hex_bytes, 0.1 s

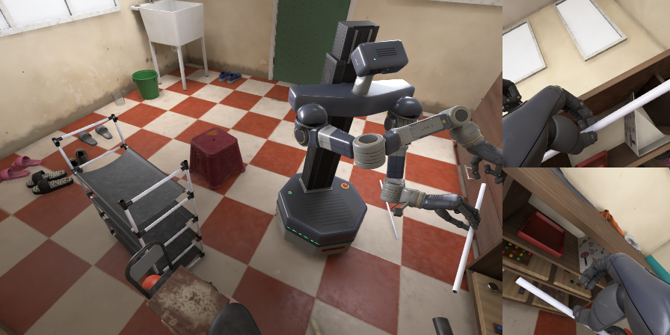R 796 571 595, 22 94 -27, 72 -34 -60, 34, tips 15 23 124, 24 72 125, 6 72 125, -10 40 66, -22 39 60. L 696 650 460, 69 36 -63, -31 93 19, 7, tips 15 -34 125, 24 -55 126, 6 -56 125, -10 -42 56, -22 -42 51. Base. Camera 1392, 1 67 74, 100 -1 0

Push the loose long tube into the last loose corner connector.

7F7830783800800800A4980080080080080080080080080080080080080080080080E7867D1800800800FFF800800800800800800800800800800800800800800800800800800
